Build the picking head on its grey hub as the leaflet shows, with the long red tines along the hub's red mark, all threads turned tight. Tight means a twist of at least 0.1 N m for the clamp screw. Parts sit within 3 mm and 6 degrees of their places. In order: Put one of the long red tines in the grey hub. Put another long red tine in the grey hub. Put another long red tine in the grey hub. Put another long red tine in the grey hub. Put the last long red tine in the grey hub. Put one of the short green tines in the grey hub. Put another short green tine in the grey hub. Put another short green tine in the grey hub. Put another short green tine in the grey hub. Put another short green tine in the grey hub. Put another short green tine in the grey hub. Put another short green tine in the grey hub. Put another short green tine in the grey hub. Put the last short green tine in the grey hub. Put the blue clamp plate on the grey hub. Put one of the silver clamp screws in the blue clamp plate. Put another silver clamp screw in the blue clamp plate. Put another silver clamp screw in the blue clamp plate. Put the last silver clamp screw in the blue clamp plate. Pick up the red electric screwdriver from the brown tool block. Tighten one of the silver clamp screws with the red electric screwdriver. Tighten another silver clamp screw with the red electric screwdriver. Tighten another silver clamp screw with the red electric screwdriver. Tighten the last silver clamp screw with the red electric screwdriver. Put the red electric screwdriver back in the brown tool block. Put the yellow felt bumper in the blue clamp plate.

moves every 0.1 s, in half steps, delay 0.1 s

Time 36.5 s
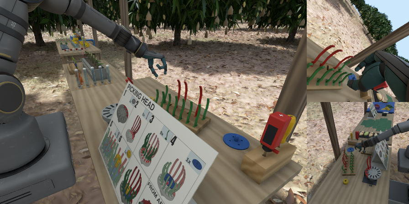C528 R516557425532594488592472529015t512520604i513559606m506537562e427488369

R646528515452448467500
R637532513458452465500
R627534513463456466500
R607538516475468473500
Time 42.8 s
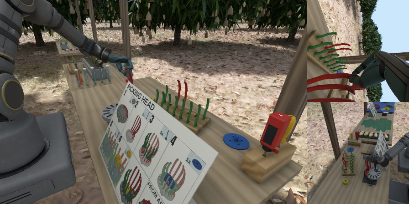C528 R475559431550575456584470545000t513528604i514544606m506538553e411491372

hold
hold
R501504496500492500500
R501510496500484500500
R501512496
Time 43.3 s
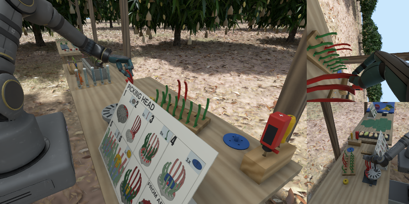C528 R475560431551575457583470547000t513528604i514544606m506538553e411490371

R501510498
R502510500
R502510500
R502514500
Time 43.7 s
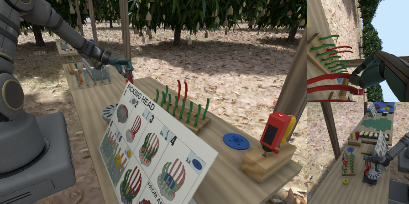C528 R475562431553575460581470551000t513528604i514544606m506538553e411490371

R500516500
R500518502498500500500
R500518502
hold
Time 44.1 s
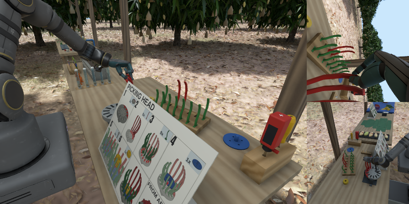C528 R475565431553574459581470551000t513528604i514544606m506538553e411492373

hold
hold
hold
Rt500504499i501496499
R500498500t499500500i500501500
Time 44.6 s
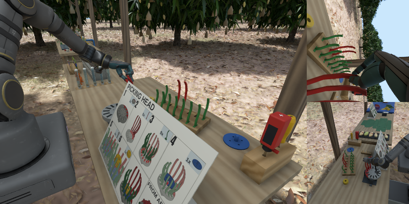C528 R475566431553574459581471551000t513528604i514544606m506538553e411492373

R500496498t500499500
R498494499t500499500i499502500
R495486495t500499500i499503501
R488474495500500498500t500498499i499505500
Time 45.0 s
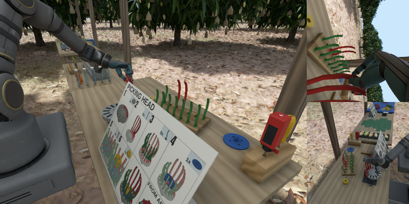C528 R475565431553574459581471551003t513525605i514544606m506538553e411491373

R482460492t500492499i498515499m500499503
R477452491t500490500i499516500m500500505
R483450492t500494500m500499504
R497456497t500499500i500505499
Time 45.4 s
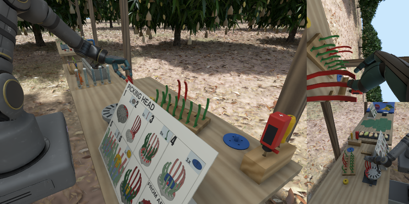C528 R471558430553574459581470551018t513517604i513559606m506537557e410488369

R529468509t500503500i500500499m500499504
R563480521500498502500m500500504
R599494535505492503500
R624504541512484505500
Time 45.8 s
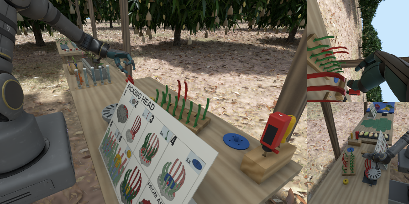C528 R479554433553574460580471552015t513520604i513559605m506537561e413488370

R634514543518476508500m499500501
R638522542521470511500
R640526539524468513500
R639530537522466515500
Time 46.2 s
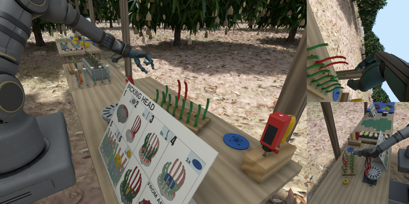C528 R502557441554581476574469560015t513520604i513559605m505537562e423492373

R633532537522468515500
R625536537520470514500
R605538533515478511500
R583540529510486508500
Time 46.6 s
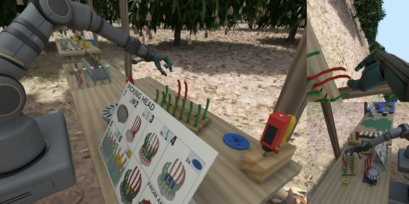C528 R523563448549587493566468568015t513520604i513559605m505537562e438500376

R555538521
R533534515
R515522509502498500500
hold
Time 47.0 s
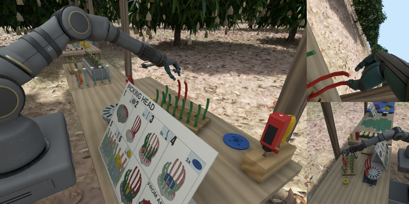C528 R531569452548588497564468569015t513520604i513559605m505537562e445508377

hold
hold
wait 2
R505514505500502500500t500504500i500496500
R509528510500502498500
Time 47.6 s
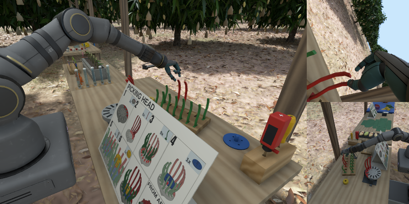C528 R531570452548588497564467569015t513520604i513559605m505537562e445509378

R513536511t500504500i500496500
R513532509t500504500i500496500
R512526507i500496500
R510524508t500504500i500496500
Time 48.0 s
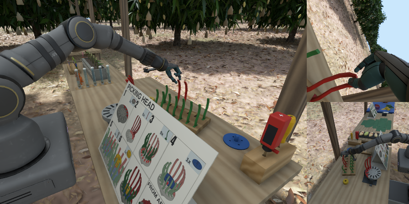C528 R533575454549587496564467569008t513525604i513554605m505537562e447515380

R510522506t500504500i500495500
R510518506t500504500
Rt500504500i501495500
Rt500502500i501495500
